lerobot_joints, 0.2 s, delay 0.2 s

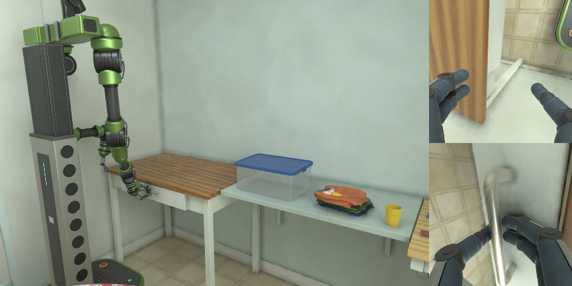R joints -46 1 48 -19 -39 61, 416 -25 689, 83 -1 -56, 56 0 83, 6, tips 0 -13 145, 12 10 145, -12 10 146. L joints -4 -22 112 -2 -106 5, 341 221 867, 40 7 -91, -91 1 -41, 84, tips 0 51 146, 12 -50 147, -12 -50 147. Torso joints 759. Base. Camera -821 -1552 1400, 77 60 -20, 61 -79 -2
{"right_j1.pos": -46.4, "right_j2.pos": 0.6, "right_j3.pos": 48.0, "right_j4.pos": -19.1, "right_j5.pos": -39.2, "right_j6.pos": 61.1, "right_grip.pos": 4, "right_thumb_x.pos": 0.0, "right_thumb_y.pos": -12.9, "right_thumb_z.pos": 145.2, "right_index_x.pos": 11.5, "right_index_y.pos": 9.8, "right_index_z.pos": 145.5, "right_middle_x.pos": -11.5, "right_middle_y.pos": 9.8, "right_middle_z.pos": 145.7, "left_j1.pos": -3.9, "left_j2.pos": -22.4, "left_j3.pos": 111.9, "left_j4.pos": -2.4, "left_j5.pos": -105.8, "left_j6.pos": 5.0, "left_grip.pos": 67, "left_thumb_x.pos": 0.0, "left_thumb_y.pos": 51.2, "left_thumb_z.pos": 145.9, "left_index_x.pos": 11.5, "left_index_y.pos": -50.3, "left_index_z.pos": 146.8, "left_middle_x.pos": -11.5, "left_middle_y.pos": -49.9, "left_middle_z.pos": 146.8, "t1.pos": 758.9, "forward.pos": 0.0, "left.pos": 0.0, "turn_left.pos": 0.0}

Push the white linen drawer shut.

{"right_j1.pos": -48.2, "right_j2.pos": -1.1, "right_j3.pos": 50.5, "right_j4.pos": -19.0, "right_j5.pos": -40.4, "right_j6.pos": 62.4, "right_grip.pos": 21, "right_thumb_x.pos": 0.0, "right_thumb_y.pos": -21.8, "right_thumb_z.pos": 146.1, "right_index_x.pos": 11.5, "right_index_y.pos": 22.0, "right_index_z.pos": 146.8, "right_middle_x.pos": -11.5, "right_middle_y.pos": 21.5, "right_middle_z.pos": 147.3, "left_j1.pos": -3.9, "left_j2.pos": -22.4, "left_j3.pos": 112.0, "left_j4.pos": -2.4, "left_j5.pos": -105.8, "left_j6.pos": 5.1, "left_grip.pos": 67, "left_thumb_x.pos": 0.0, "left_thumb_y.pos": 51.1, "left_thumb_z.pos": 146.0, "left_index_x.pos": 11.5, "left_index_y.pos": -50.8, "left_index_z.pos": 147.0, "left_middle_x.pos": -11.5, "left_middle_y.pos": -50.5, "left_middle_z.pos": 146.8, "t1.pos": 758.8, "forward.pos": -0.4, "left.pos": 0.1, "turn_left.pos": 0.0}
